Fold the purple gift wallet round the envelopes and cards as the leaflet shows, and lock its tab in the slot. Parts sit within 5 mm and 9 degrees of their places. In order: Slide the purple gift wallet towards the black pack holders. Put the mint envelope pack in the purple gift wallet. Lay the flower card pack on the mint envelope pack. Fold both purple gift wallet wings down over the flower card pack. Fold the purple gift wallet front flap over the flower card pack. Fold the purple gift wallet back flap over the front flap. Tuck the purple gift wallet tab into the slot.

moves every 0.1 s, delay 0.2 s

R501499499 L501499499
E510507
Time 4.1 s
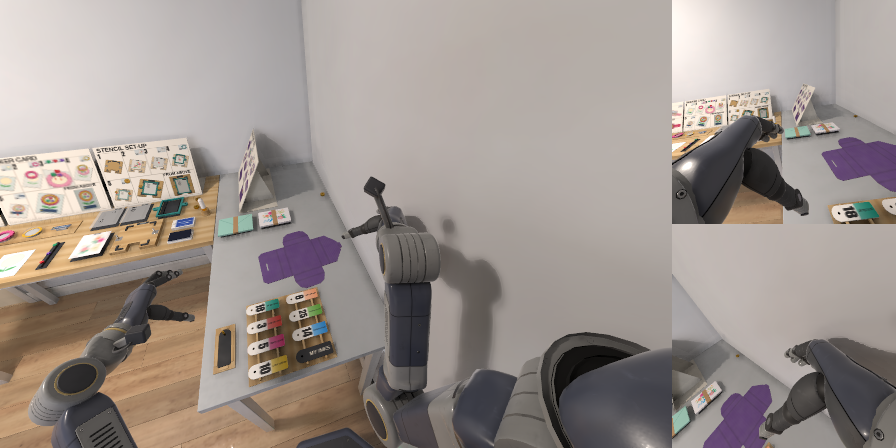C543 R518589352448563557575501566096t515488623i521606624m504606625r487607622l472604602e528629273 L407626327530574560547543423096t515512623i521394624m504394625r487393622l472396602e451634226 E487542

E535522
E563540
R500500499 E581551
E578549
E554534
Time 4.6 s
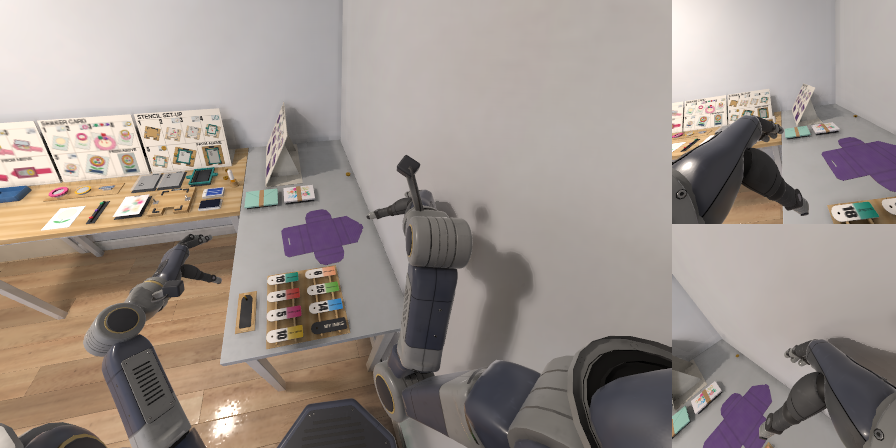C551 R544587347461563567587501549096t515488623i521606624m504606625r487607622l472604602e536626268 L430624346542575552530543414096t515512623i521394624m504394625r487393622l472396602e451632239 E499550

hold
hold
hold
hold
hold
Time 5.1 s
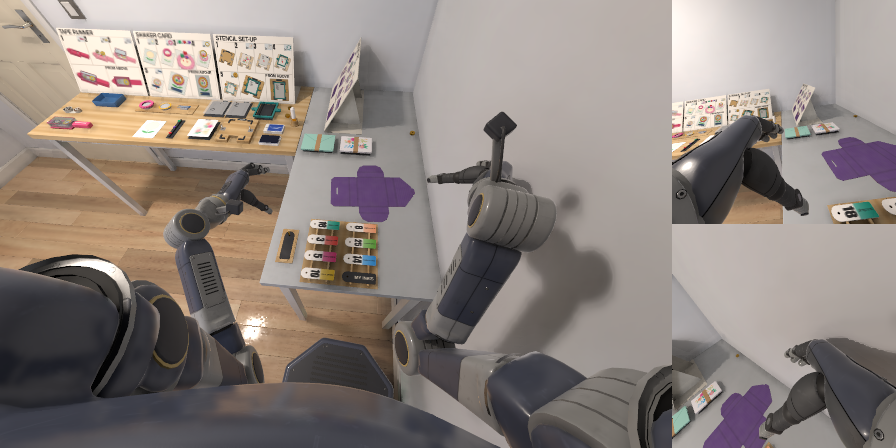C557 R564585339475563573595501532096t515488623i521606624m504606625r487607622l472604602e543624263 L453622360551574543513543410096t515512623i521394624m504394625r487393622l472396602e454630250 E510557

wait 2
B500503499
B500508496
B500515493
B499521491
B499527488
L497500499 B499533485
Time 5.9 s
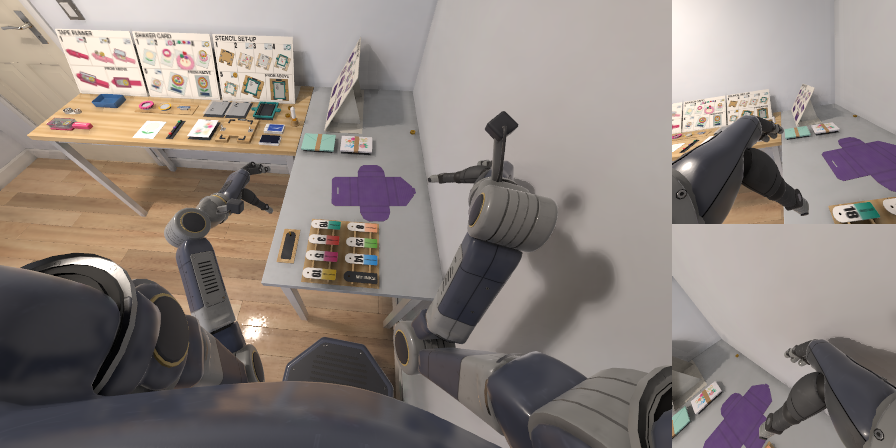C557 R564585339474563573595502532096t515488623i521606624m504606625r487607622l472604602e540624263 L452621360551575543513543410096t515512623i521394624m504394625r487393622l472396602e451630250 E510557

B499539483
B499544481
B500548478
B500552476
B499556475
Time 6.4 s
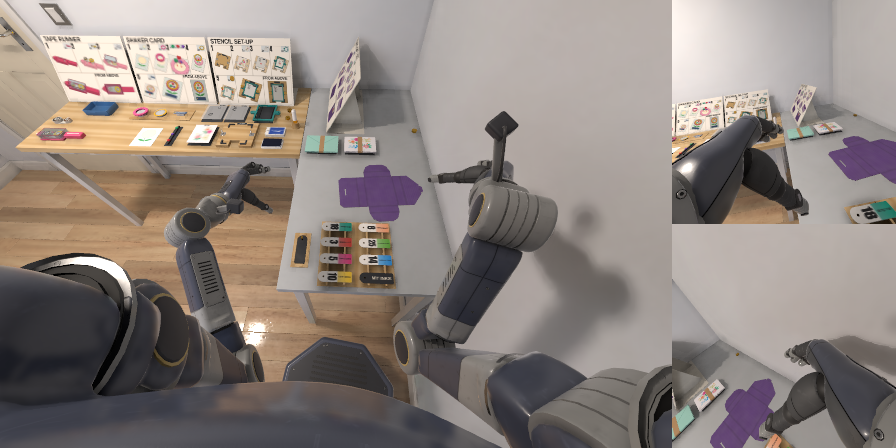C557 R564585340475563573595502532096t515488623i521606624m504606625r487607622l472604602e540624263 L452622360551575543513543410096t515512623i521394624m504394625r487393622l472396602e450630251 E510557

B499560473
B499563472
B499565471
B500567470
B500568469
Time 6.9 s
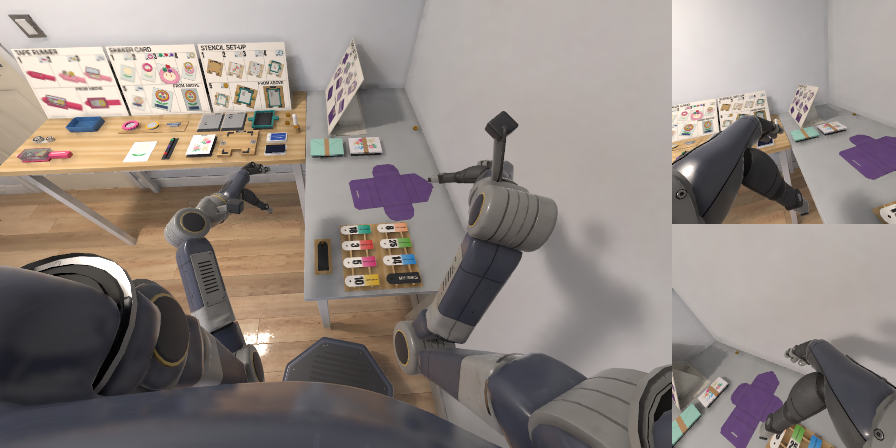C557 R564585340475563573595501532096t515488623i521606624m504606625r487607622l472604602e539624263 L453622360551575543513543410096t515512623i521394624m504394625r487393622l472396602e450630251 E510557

B499569469
B499569470
B500568470
B500567470
B499565471
